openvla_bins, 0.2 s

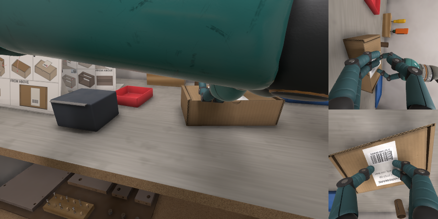R 176 -68 431, 0 91 40, -98 -9 19, 40, tips 0 -29 145, 12 28 147, -12 28 147. L 95 -70 333, 0 -12 99, 7 -99 -12, 14, tips 0 16 146, 12 -15 147, -12 -15 147. Base. Head -16 23. Camera 206, 0 -92 -40

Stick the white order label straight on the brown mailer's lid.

128 137 113 128 128 128 81 128 128 128 128 128 128 128 128 128 128 128 128 128 128 128 29 128 128 128 128 128 128 128 128 128 128 128 128 128 128
